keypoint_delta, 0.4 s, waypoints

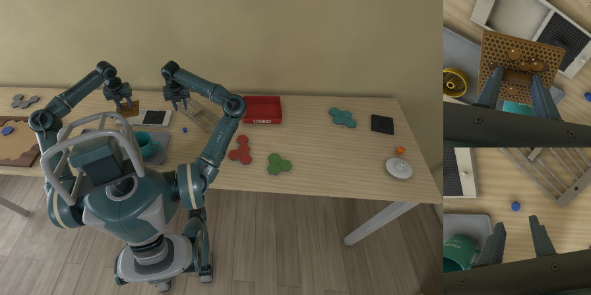R -232 792 803, 0 100 3, 99 0 14, 34. L -498 791 821, -1 100 3, 98 0 20, 39. Base. Camera 954, -4 81 58, 100 5 0

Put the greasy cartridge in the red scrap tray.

R500500500 L500500500490500497509500501 B499465489
